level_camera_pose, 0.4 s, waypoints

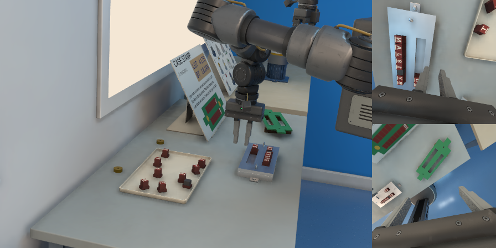R 431 228 1716, 0 100 0, 60 0 80, 110. L 206 491 1379, 0 100 1, -94 0 33, 23. Camera 561, 2 31 95, 100 -7 0
R608557679500600500560500580110 L551623595500600501406500533023

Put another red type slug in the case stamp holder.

L523625577500600500413500550023
